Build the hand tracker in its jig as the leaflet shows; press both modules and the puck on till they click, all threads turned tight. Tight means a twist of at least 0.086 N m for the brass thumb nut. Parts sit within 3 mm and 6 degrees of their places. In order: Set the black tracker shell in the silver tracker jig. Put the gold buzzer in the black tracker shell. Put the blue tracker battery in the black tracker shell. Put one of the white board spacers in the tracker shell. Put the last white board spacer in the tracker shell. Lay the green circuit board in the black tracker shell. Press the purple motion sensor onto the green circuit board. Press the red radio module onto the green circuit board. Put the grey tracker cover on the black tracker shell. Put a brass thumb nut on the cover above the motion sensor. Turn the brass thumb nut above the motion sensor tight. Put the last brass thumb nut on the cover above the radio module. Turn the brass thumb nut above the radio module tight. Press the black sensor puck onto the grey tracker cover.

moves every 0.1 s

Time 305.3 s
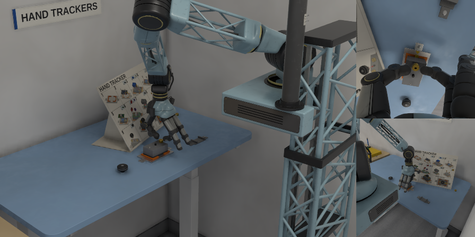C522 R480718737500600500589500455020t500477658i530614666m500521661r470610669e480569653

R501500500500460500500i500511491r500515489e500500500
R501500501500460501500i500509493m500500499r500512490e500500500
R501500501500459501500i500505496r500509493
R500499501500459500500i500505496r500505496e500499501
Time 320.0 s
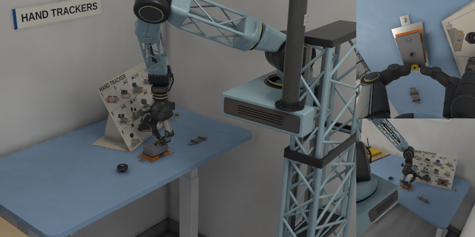C522 R480718737500600500444500583020t500477657i530624657m500521660r470625657e480564659

hold
R501499500500500500500
hold
R500500500
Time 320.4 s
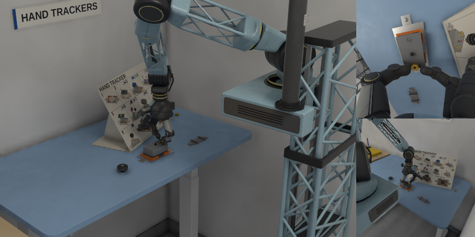C522 R480718737500600500444500583020t500477657i530624657m500521660r470625657e480564659

hold
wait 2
R500500501500502500500t500504500m500496500
R501500501500503500500t500505500m500495500e499503498
R501500500500504500500m500495500
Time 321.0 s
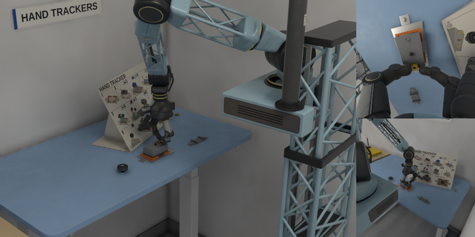C522 R480719737500600500446500584014t500479658i530624657m500517660r470625657e480564658

R500500500500507500500t500499500m500495500
R500500501500513500500m500495500
R500500501500521500500t500498500m500495500e499501499
R500500500500531500500t500501500m500499500
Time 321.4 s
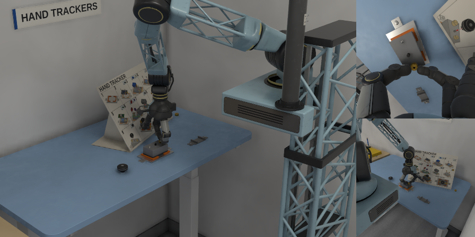C522 R480718737500600500468500595012t500478658i530624657m500513660r470625657e480565658

R500501500500538500500t500504498i500499501m500496497r500498501e499503498
R501501500500541500500i500497502r500497503
R501501500500542500500t500506498i500497503m500495498r500496503e500502497
R500501501500542500500i500496503m500494497r500493505e499504497
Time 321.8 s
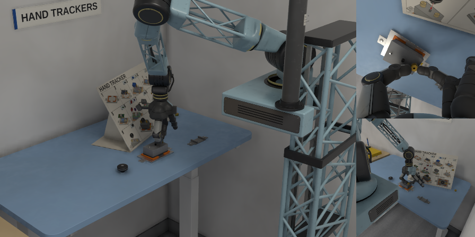C522 R480719737500600500529500596011t500479658i530622660m500513660r470621660e480565658

R500501500500542500500t500506498i500494505m500493497r500494504
R500501500500541500500i500495504m500492496r500494505e499502498
R500501500500541500500t500506497i500494504m500491496
R499501500500540500500t500507497i500496503m500490495r500496503e499503497
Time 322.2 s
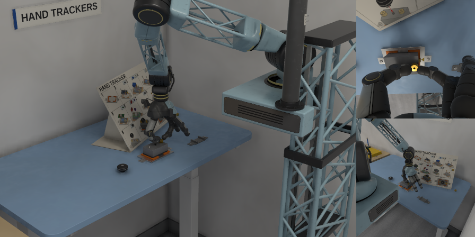C522 R481719737500600500579500562011t500479658i530615665m500514660r470615665e480566657

R499501501500540500500i500496503m500489495r500496503
R499501501500540499500t500508496i500496503m500488494r500497502e499503497
R499502500500541499500r500497502
R499502500501541499500e500504497
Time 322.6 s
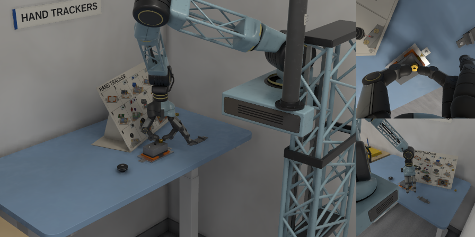C522 R481719736500600500600500506011t500479658i530611668m500514660r470611668e480566656

R499502500501540500500t500509495i500497502m500486493r500496502e500503497
R499502501500540500500e499504498
R499502501500541500500t500510495i500497502m500485492r500497502
R498502501500541500500e499503499
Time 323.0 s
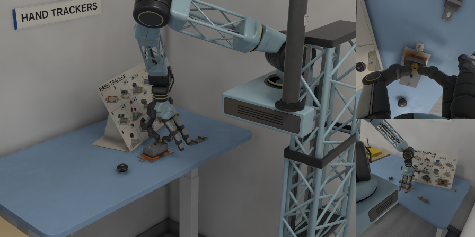C522 R480719736500600500585500448011t500480658i530608669m500514660r470607670e480567655

R498502501500540500500t500511494i500497501m500483491r500497502
R498502501500540500500e498505499
R498502502500540500500i500497502m500481490r500496502
R498503502500540500500t500512493i500496502m500480489e498505499
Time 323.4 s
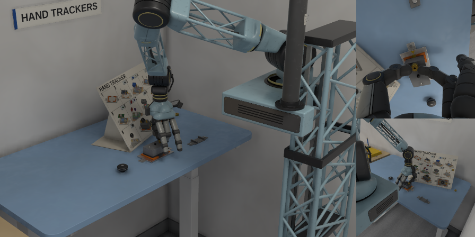C522 R480719736500600500541500409011t500480658i530605671m500514660r470604672e480567655

R498503502500530500500r500497502
R499502502500514500500i500496502r500497502
Rt500513493i500497502m500478488r500497502
hold
Ri500497501r500497501
